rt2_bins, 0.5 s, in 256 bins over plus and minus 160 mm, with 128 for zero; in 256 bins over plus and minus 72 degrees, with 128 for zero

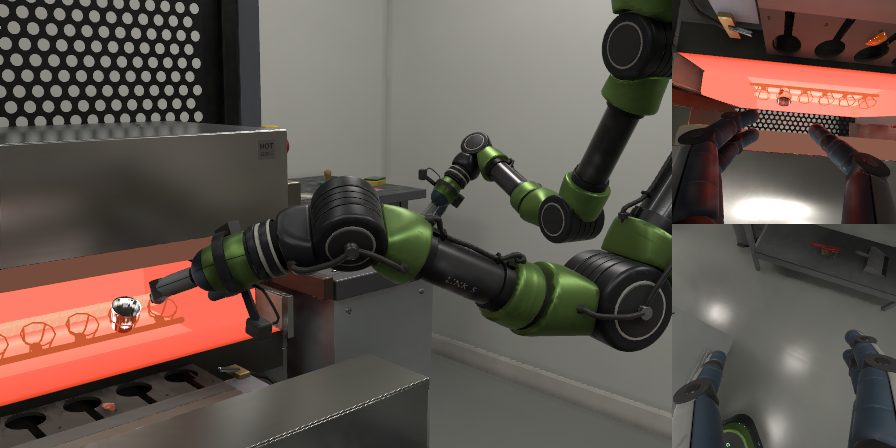R 463 -648 5, 51 -27 -82, -36 -93 8, 126, tips 0 -75 146, 12 74 147, -12 74 147. L 772 333 120, 64 -63 -44, 70 71 0, 54, tips 0 36 145, 12 -35 147, -12 -35 147. Camera 536 1137 356, 8 -98 -19, -100 -8 0

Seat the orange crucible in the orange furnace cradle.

0 128 128 128 128 128 128 0 128 128 128 128 128 128 128 128 128 120 136 134 130 130 128 145 128 128 128 128 128 128 128 128 128
